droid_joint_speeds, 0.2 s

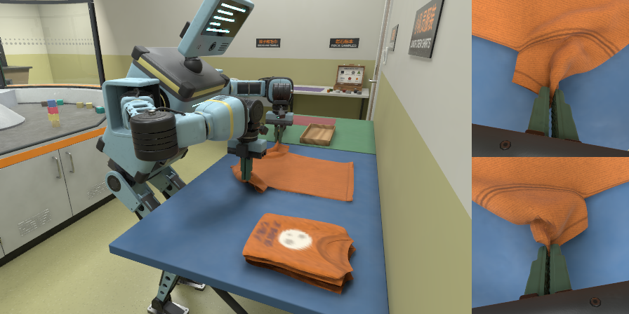R joints 123 51 -88 124 -89 92 -11, 429 -206 55, 0 -1 -100, 100 -9 0, 3. L joints 118 49 -82 123 90 -95 -12, 433 202 55, 0 0 -100, -100 -8 0, 5. Torso joints 318. Base. Camera 705 -1007 439, -34 87 -35, 93 36 0

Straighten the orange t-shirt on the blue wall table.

[0.03, 0.12, 0.05, -0.03, 0.05, 0.04, 0.30, 1.00, 0.03, 0.12, 0.05, -0.07, 0.04, -0.04, 0.22, 0.99, 0.000, 0.000, 0.000, 0.00]
